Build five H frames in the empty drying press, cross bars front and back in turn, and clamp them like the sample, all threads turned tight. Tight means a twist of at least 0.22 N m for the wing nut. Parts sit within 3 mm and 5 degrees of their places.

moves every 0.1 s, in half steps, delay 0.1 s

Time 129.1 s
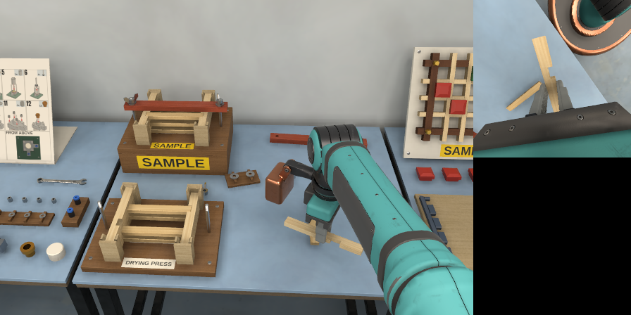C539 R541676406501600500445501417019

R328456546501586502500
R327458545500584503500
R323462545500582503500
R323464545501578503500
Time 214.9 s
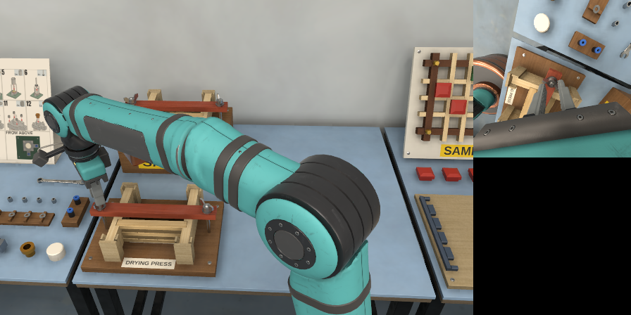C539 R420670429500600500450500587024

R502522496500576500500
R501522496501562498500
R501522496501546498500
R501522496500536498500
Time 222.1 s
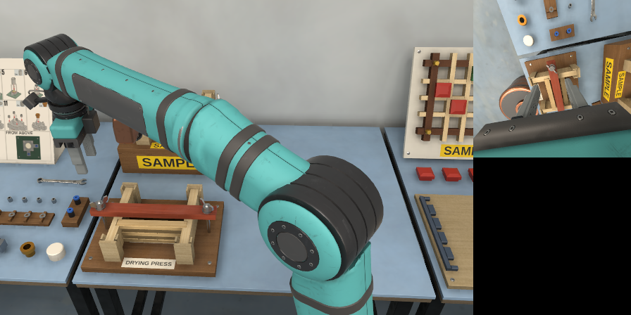C539 R420642429501600500504500600050

hold
hold
hold
hold
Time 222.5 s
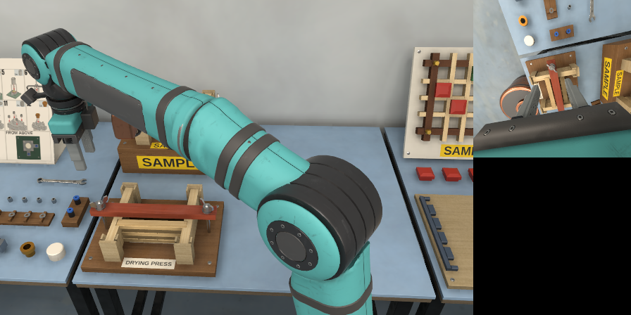C539 R420641429501600500504500600050

hold
hold
hold
hold
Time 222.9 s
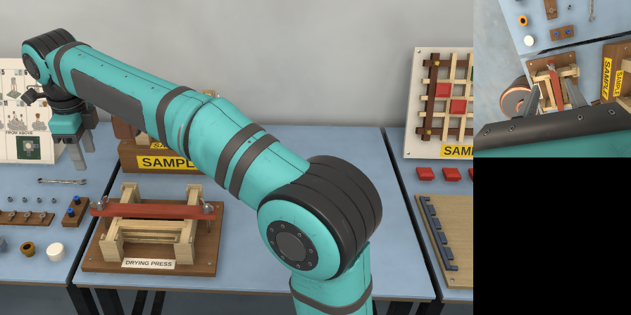C539 R420641429501600500504500600050

hold
hold
hold
hold
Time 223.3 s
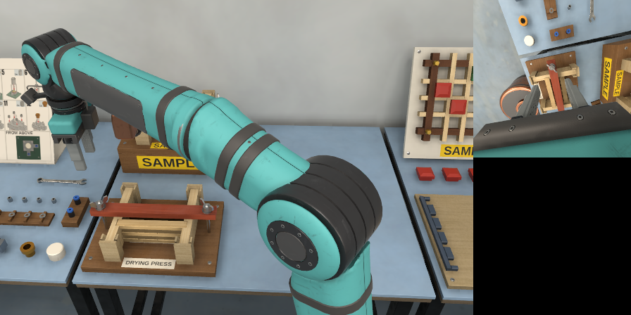C539 R420641429501600500504500600050

done
